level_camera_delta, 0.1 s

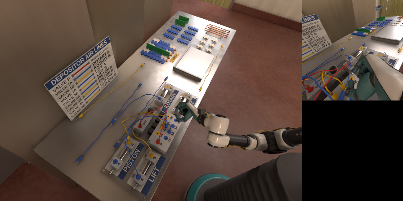R 175 728 443, -74 67 3, 4 0 100, 11, tips 18 29 106, 18 66 108, 6 43 74, -10 41 66, -21 39 60. Base. Camera 1688, 6 81 58, 100 -7 0

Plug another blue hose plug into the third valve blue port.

R496505506508467491501t500501500i500500500m500501500r500500500l501499499 B500500500
